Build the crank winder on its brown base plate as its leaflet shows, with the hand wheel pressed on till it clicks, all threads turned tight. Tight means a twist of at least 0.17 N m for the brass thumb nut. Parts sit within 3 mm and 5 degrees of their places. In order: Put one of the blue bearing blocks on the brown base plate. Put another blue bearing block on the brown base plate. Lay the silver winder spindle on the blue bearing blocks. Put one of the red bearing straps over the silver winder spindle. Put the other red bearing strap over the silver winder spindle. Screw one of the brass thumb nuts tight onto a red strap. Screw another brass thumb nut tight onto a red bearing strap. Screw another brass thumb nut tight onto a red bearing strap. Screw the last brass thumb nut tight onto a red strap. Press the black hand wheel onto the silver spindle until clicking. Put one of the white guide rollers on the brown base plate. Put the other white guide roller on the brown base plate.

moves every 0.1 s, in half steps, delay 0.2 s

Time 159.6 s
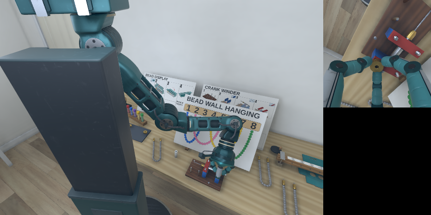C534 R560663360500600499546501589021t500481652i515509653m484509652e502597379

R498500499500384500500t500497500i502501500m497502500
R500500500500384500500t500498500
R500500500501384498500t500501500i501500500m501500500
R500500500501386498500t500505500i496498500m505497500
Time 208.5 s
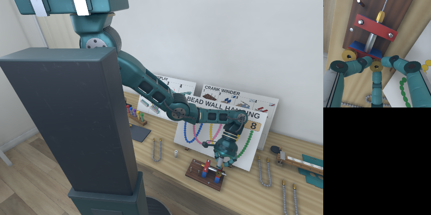C534 R567663371500600499567501574020t500481653i515509652m484509653e513588383

R498500499500424500500t500498500i501500500m499501500
R497500501501394498500t500498499i501501499m498501499
R497500501501384498500t500497500i502501500m498501500
R500500500500384500500t500497500i503501500m497502500
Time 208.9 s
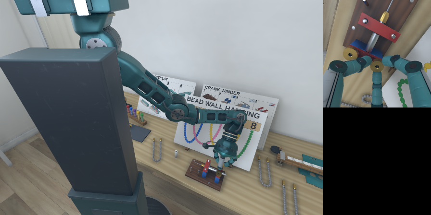C534 R567663371499600500555500584023t500480653i517510653m483510653e512589383

R500500500498384499500i502501500
R500500500499384497500i502501500m498501500
R500500500501384498500
R500500500501386498500t500505500i496498500m505497499
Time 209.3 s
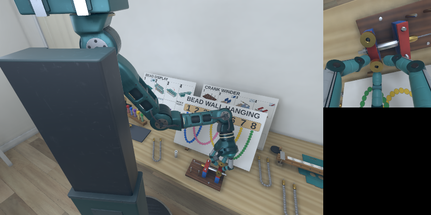C534 R566663371499600500464500593030t500476653i519511652m479512653e497601384

R500500500501388498500
R501500498500410496500t500505500
R503500499500462496500t500500499i496498500m504498500
R500500500501518498500i496497500m499500500
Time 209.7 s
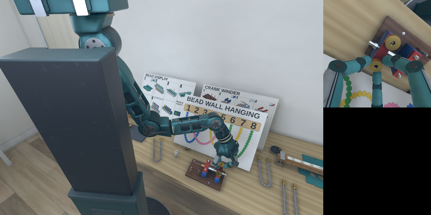C534 R566663371499600499408499539023t500479653i517510652m483510652e485607381

R499500502502568501500t500504498i497498498m504498498
R499502502502598501500t500508498i493496496m508496496
R502500501500612500500t500511496i490495494m511494494
R502500501499616502500i490494494m511494495
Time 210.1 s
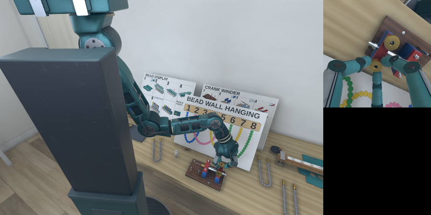C534 R566663371500600500418500558022t500479652i515509653m483510652e485607381

R502500501499616502500t500510496
R502498501499616502500
R500498500499616502500
R501500498499616502500
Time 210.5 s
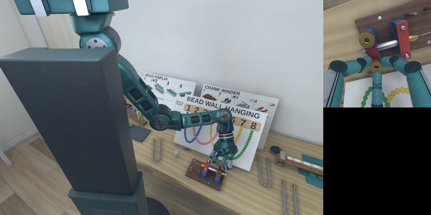C534 R566663371500600500487500599020t500481652i515508652m484509652e496601384

R501500498501616503500
R499498497501602503500
R499498497501560503500
R498498499502522501500
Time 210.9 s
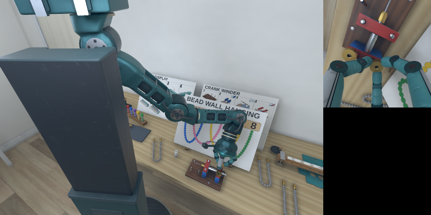C534 R567663371500600500564500577020t500481652i515509652m484509652e512590383

R498498499
R498498499500500500500i490495495m510495495
Rt500507497i492496496m508497496
Ri491496496m510496496
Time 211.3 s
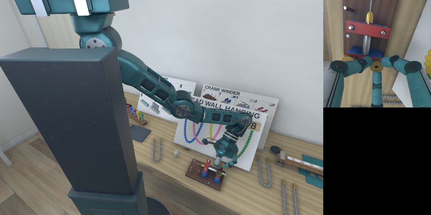C534 R567663371500600500577500564020t500482652i515509652m484509652e517585382

R498498499500496500500t500505498i494497497m507497497
R498500499500486500500t500501500i498499500m502499500
R500500500500466500500t500499500i501500500m499500500
R500500500503432499500t500499500i501501500m499501500
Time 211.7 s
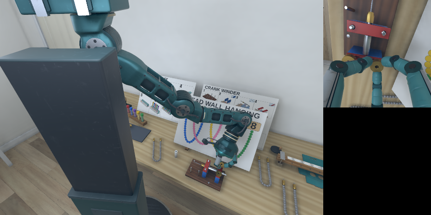C534 R566663371500600500575501566021t500482652i516509652m483510652e517585382

R499500502503402499500t500498499i501501499m498501499
R499500502500386500500t500498500i502501500m497501500
R499500502498384499500t500497500i502501500
R497500501498384499500i502501500
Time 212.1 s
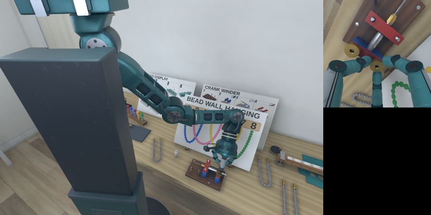C534 R567663371500600501530499595025t500479652i517510652m482510652e509592384

R497502501498384499500i502501500
R498502499500386500500
R498500499501386498500t500504500i497498500m503498500
R498500499501386498500t500505500m504498500
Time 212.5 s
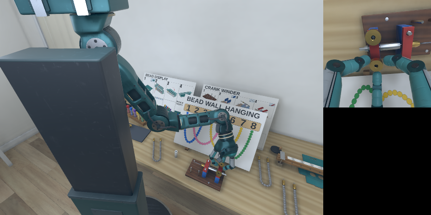C534 R567663371499600500458500591029t500477652i519511652m480511652e494603384

R499500497501402498500t500505500i496498500m504498500
R501500498501452498500t500500499i496498500m504498500
R500500500501508498500t500499499i496498500m502499500
R498502503500560500500t500504499i497498499m505497498
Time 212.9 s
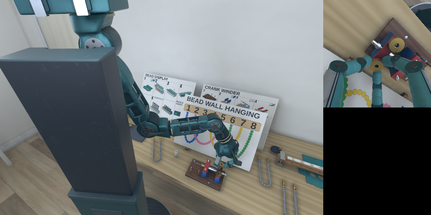C534 R566663371500600499405500530023t500480653i517510653m483510653e484607380

R499502502500592500500t500508498i493496496m508495496
R502502501500610500500m506496497
R500502500500616500500t500508497i493496496m507496497
R500500500499616502500t500508497i492495496m508496496
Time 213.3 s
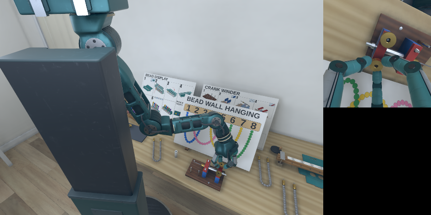C534 R566663371500600500428500570021t500480653i515509652m484509652e486606382

R500500500499616502500t500509496i491495495m509495495
R500500500499616502500t500510496i490494495m510494495
R500500500502616501500
R500500500502616501500
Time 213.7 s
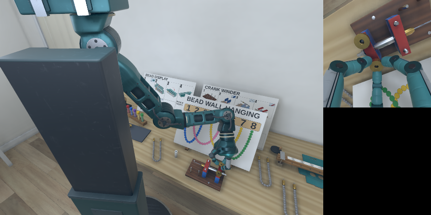C534 R567663371500600500504500600020t500481652i515509652m485509652e500599384

R498500499502606501500t500508497i493496496m507496496
R498498499499556502500t500502499i497499499m503499499
R498500499499500502500t500499500i501500500m499500500
R497500501500442500500t500498500
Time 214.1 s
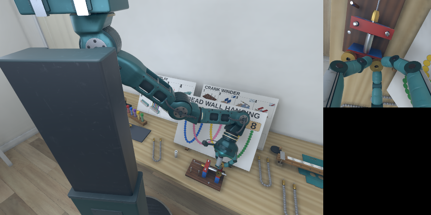C534 R567663371500600500572500569020t500481652i516509652m484509652e515587383

R497500501501404498500t500498500i501501500m498501500
R497500501500388500500t500498500i502501500m498501500
R498500499500384500500t500497500i503502500m497502500
R500500500498384499500t500498500
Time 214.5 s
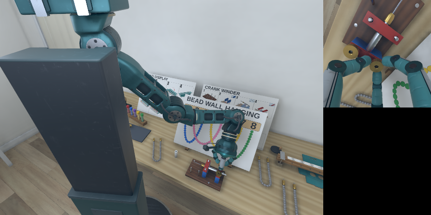C534 R567663371500600500534500594024t500478653i517510652m482510653e510592384

R500500500499384497500i502501500
R500500500501384498500
R499498497501384498500t500503500i497499500m503498500
R501498498499386497500t500506500i496497500m505497500
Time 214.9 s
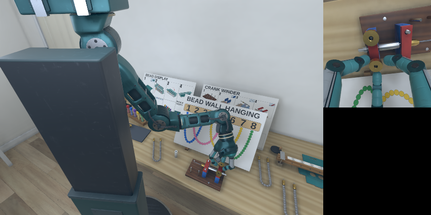C534 R566663371499600500463500593030t500476653i519511652m480512653e494602384

R501500498499396497500
R503500499499440497500t500501500i495497500m505497500
R500500500501496498500t500502499i499499499m501499499
R499500502503550499500t500505498i495497497m506497497
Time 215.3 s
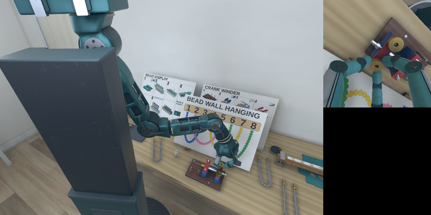C534 R566663371499600499407500537023t500479653i517510653m483510653e484607380

R499500502502588501500t500509497i491495495m509495495
R500500500500608500500t500511495i489493494m511494494
R500500500499614502500
R500500500499616502500
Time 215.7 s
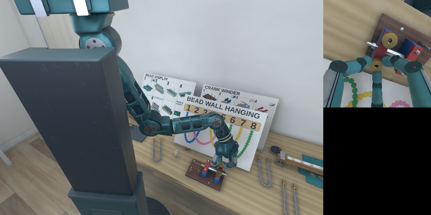C534 R566663371500600501419499559021t500480653i516509652m485509652e486606381

R500500500499616502500
R500500500499616502500
R498498499500616500500
R498498499500616500500
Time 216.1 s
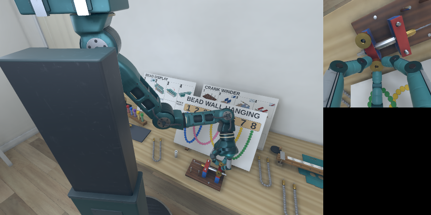C534 R567663371500600500500500600020t500481652i515509652m485509652e499600384

R497498501499612502500
R497498501499576502500
R497498501501534503500
hold
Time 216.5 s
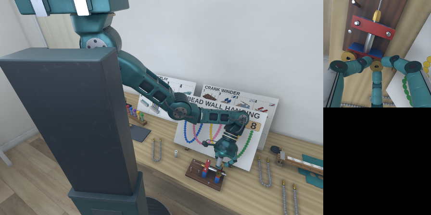C534 R567663371500600500572500570020t500481652i515509652m485509652e514587383

hold
R497500501500486500500t500508497i491494496m509495496
R498500499501470498500t500503499i496498499m504498499
R498500499501436498500t500499500i501500500m499500500
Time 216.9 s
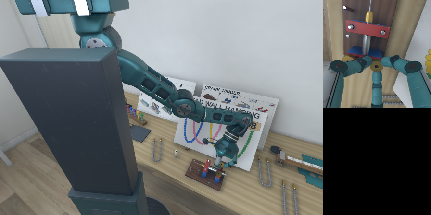C534 R567663371499600500577501564020t500481652i515509652m485509652e518583382

R499500502500404500500t500499500
R497500501498386499500t500498500i501501500m498501500
R500500500498382499500t500498500i502501500m498501500
R500500500499382497500t500498500i503502500m498501500
